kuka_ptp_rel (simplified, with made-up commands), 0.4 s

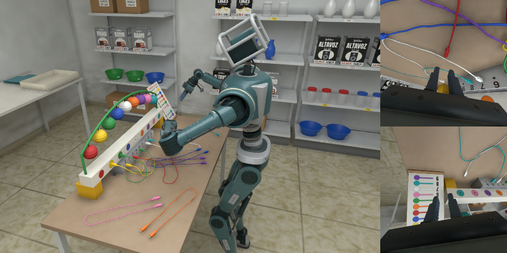R joints 20 51 -4 111 60 -84 0, 500 -343 203, 52 21 -82, -38 93 0, 22. L joints 64 41 -91 109 60 -45 9, 439 38 75, 25 -51 -82, 90 44 0, 22. Torso joints 462. Base. Camera -105 1307 890, 28 -84 -46, -95 -31 -1

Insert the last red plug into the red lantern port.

L: PTP_REL {A1 -3.63, A2 -1.28, A3 -1.10, A4 -4.07, A5 -2.57, A6 3.54, A7 -1.45}
